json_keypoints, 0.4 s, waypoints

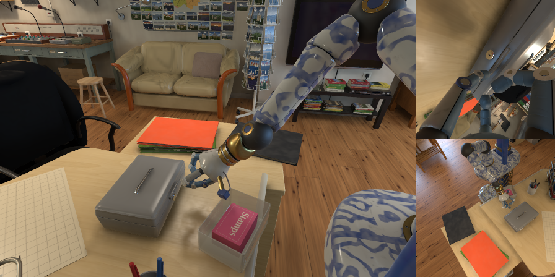R 214 539 73, -1 70 -71, -1 71 70, 9, tips 0 0 147, 17 9 108, -17 9 108. Camera -276 375 524, 84 18 -51, 21 -98 0
{"arm": {"points": [214.4, 454.7, 159.0, 213.7, 528.2, 63.0, 213.4, 549.3, 83.6], "thumb": [0.0, 0.1, 146.7], "index": [16.7, 9.3, 108.3], "middle": [-16.5, 9.5, 108.1]}}

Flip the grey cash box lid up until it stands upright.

{"arm": {"points": [212.7, 475.6, 128.5, 212.0, 549.1, 32.5, 211.7, 570.1, 53.1], "index": [16.1, 9.8, 108.3], "middle": [-16.5, 9.5, 108.0]}}
